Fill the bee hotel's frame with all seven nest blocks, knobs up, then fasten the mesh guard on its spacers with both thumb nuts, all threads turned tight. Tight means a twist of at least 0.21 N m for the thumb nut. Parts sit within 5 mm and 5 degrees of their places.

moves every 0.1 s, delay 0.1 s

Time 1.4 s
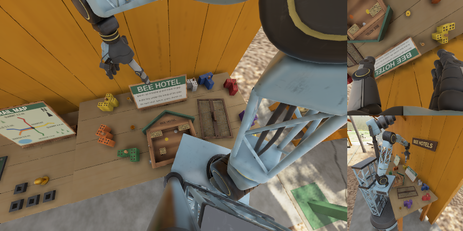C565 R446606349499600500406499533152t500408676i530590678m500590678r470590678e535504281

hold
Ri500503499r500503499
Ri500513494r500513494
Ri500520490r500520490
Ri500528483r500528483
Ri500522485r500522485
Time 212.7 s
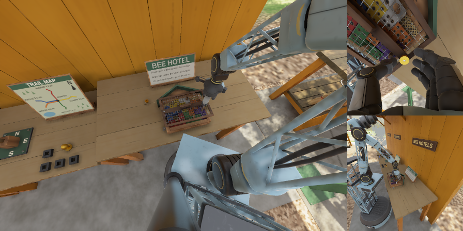C565 R551651347501600505538495592040t500467676i530530678m500530678r470530678e557498265

R500500500500463500500
R500500500500463501500
R500500500500463501500
R500500500500463500500
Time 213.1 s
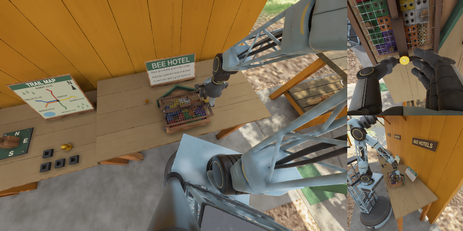C565 R551651347499600505491494599040t500467676i530530678m500530678r470530678e557498264

R500500500500463500500
R500500500500463500500
R500500500500463500500
R500500500500462500500
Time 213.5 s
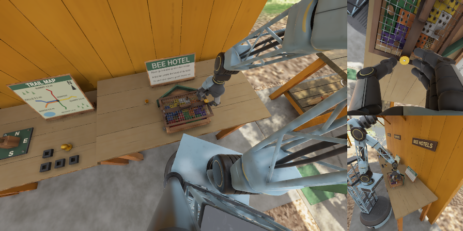C565 R551651347496600504435494575040t500467676i530530678m500530678r470530678e558498265

R501500500500462500500i500499500r500499500
R500500500500461500500t500501500
R500500500500461500500t500504499i500498499m500498499r500498499
R500500500500460500500t500502500i500498500m500498500r500499500e498501503
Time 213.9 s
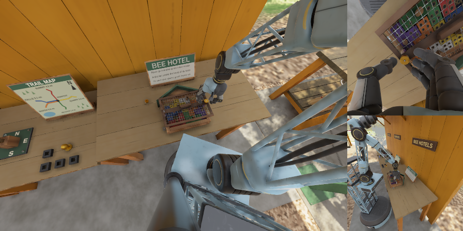C565 R551651347495600502406494535040t500467676i530530678m500530678r470529678e559498266

R500500500500460500500i500499500m500499500r500499500
R500500499500459500500t500504499i500498500m500498500r500498500
R501501500500459500500t500500501i500501500m500501500r500501500
R501502500500457500500t500501500i500499500m500499500r500499500
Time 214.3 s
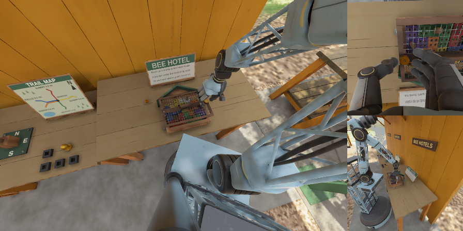C565 R551651347495600499405495468035t500470675i530528678m500528678r470528678e559498268

R499501500500456500500i500500501m500500501
R500501500500456500500t500504500i500496500m500496500r500496500
R500501500500456500500t500505500i500495500m500495500r500495500
R500502500500456500500t500505500i500494500m500494500
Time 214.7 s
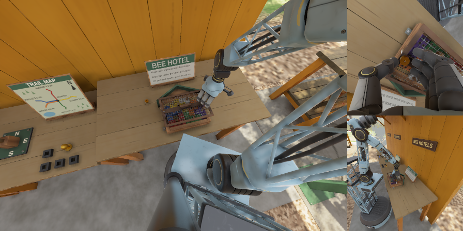C565 R551652347496600496438495422033t500471676i530527678m500527678r470526678e559499270

R500502500500460500500t500505500i500495500m500495500r500495500
R501501500500468500500t500502500i500499500m500499500r500499500
R500501500500482500500t500504499i500498499m500498499r500498500
R500500499500494500500t500507498i500497499m500497499r500497499
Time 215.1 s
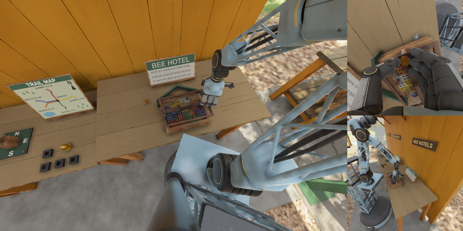C565 R551653347499600495487495401024t500475676i530522678m500523678r470522678e560499271

Rm500496499
Rt500508498i500497499m500495499r500497499
R500500499500504500500
R500500499500515500500i500498500r500498500
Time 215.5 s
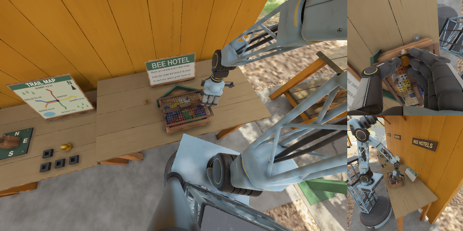C565 R551653347499600495488495401022t500477676i530519677m500522678r470519677e560499271

R500500499500528500500
R500500499500538500500m500495499
R500500499500544500500
R499500499500546500500t500505498
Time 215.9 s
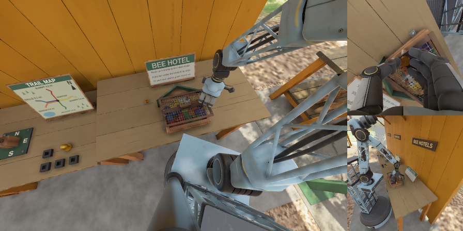C565 R551653347497600496440495420022t500477676i530517677m500522678r470518677e559499270

R499500499500546500500i500501500m500496499r500501500
R499500499500545500500t500504499m500497499
R500500499500545500500
R500500500500544501500
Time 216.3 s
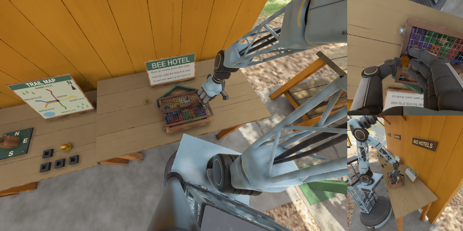C565 R551652347495600499406495465022t500477676i530518677m500522678r470518677e559499269

R500500500500543501500m500497499
R499500499499542500500
R499500499500541500500
R499500500500540500500
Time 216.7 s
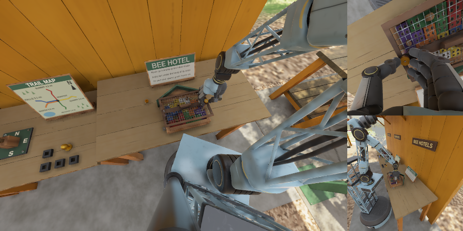C565 R551652347494600501404494527022t500477676i530518677m500522678r470518677e558498268

R499500500500539500500
R499500500500538500500
R499500500500538500500
R499500501500538500500
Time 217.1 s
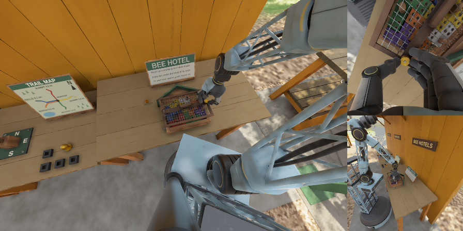C565 R551652347496600504434494575022t500477676i530518677m500522678r470518677e558498266

R499500501500538500500
R500500501500538500500
R500500501500537500500
R500500501500537500500
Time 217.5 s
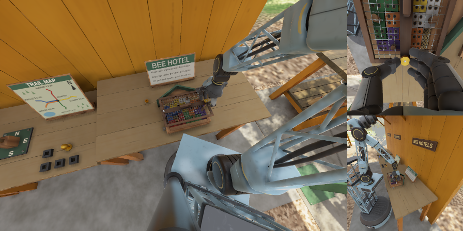C565 R552652347499600505490495599022t500477676i530518677m500522678r470518677e557498265

R499500501500537500500
R499500501500538500500
R500500502500538499500
R500500502501538499500
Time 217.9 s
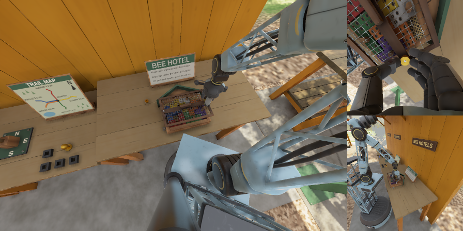C565 R552652347502600504544495590023t500476676i530518677m500522678r470518677e556498266

R499500502501538500500
R500500502501539500500t500506498
R501501502500539500500
R500500502500540500500
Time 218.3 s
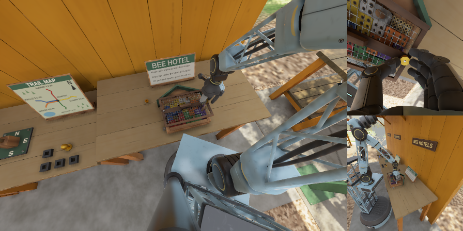C565 R552652347504600503585495552021t500477676i530518677m500521678r470518677e556498267

R500500502500540500500
R501501502500542500500e494501505
R501501502500543499500t500506498i500499500
R501501501500544499500t500507498r500499500
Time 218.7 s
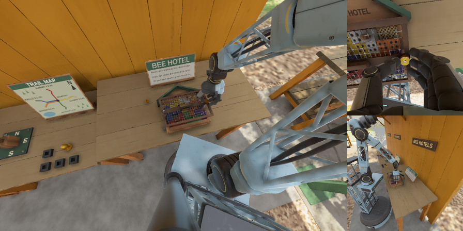C565 R551652347504600500600496502021t500477676i530518677m500521678r470518677e555498268

R502501500500545500500t500506498
R502501501500545500500m500497499
R502501502500546499500
R502501501500547499500t500505498
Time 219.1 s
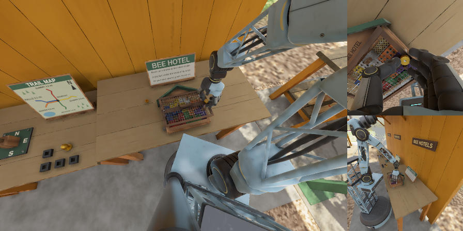C565 R551652347503600497580496441022t500477676i530517677m500522678r470518677e553499269

R502501499500543500500t500502499m500498500
R502501499500538500500t500499500m500501500
R501500500500519500500t500499500i500501500r500501500
R501500500500492500500t500499500i500502500m500502500r500502500
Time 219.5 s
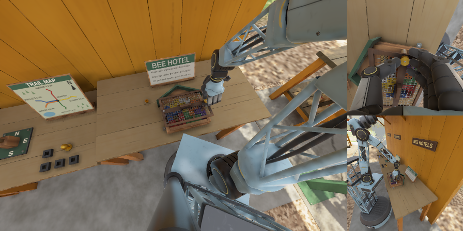C565 R551652347501600496534496406023t500476675i530517677m500522678r470518677e552499270

R501499499500471500500t500499500
R501498499500460500500t500498500i500503500m500502500r500503500
R500498500500456500500t500494500i500507500m500505500r500507500
R500499500500455500500t500490500i500510500m500508500r500510500
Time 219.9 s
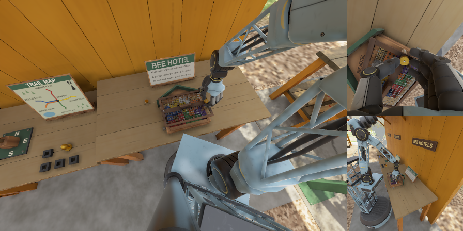C565 R552652347503600497577496436028t500474676i530521677m500525678r470521677e553499269

R500499500500456500500t500497500i500504501m500501500r500504501
R500499500500457500500t500499500i500503501m500501500r500503501
R500499500500458500500
R500500500500459500500i500501500r500501500
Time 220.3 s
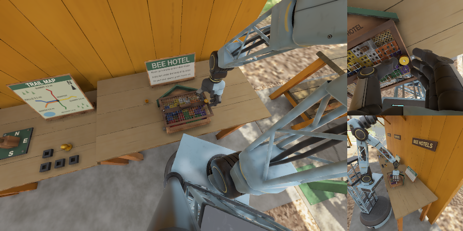C565 R552651347504600500599496487035t500469676i530527678m500528678r470527678e554498268

R500501500500459500500i500501500r500501500
R500501500500460500500i500501500
R500501500500461500500
R500501500500461500500
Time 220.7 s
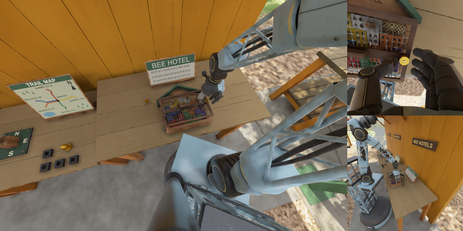C565 R552652347504600502589495545035t500469676i530528678m500528678r470528678e555498266

R500502500500464500500
R500502500500468501500
R500503500500477501500
R500504500500489500500
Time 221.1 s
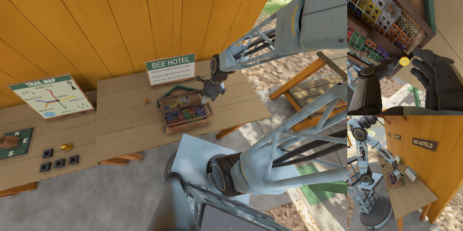C565 R551653347502600505553495584035t500469676i530528678m500528678r470528678e556498266

R500504500
hold
hold
hold
hold
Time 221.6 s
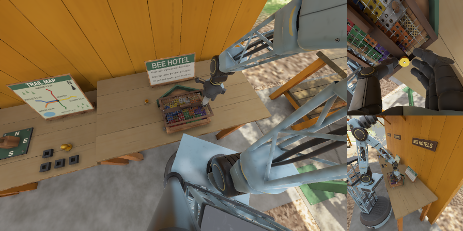C565 R552654347502600504551495586035t500470676i530528678m500528678r470528678e556498267

R500500500501501500500
R500499500t500501500i500498500m500499500r500499500
Rt500504500i500495500m500495500r500495500
Ri500495500
Rt500504500i500495500m500495500r500495500
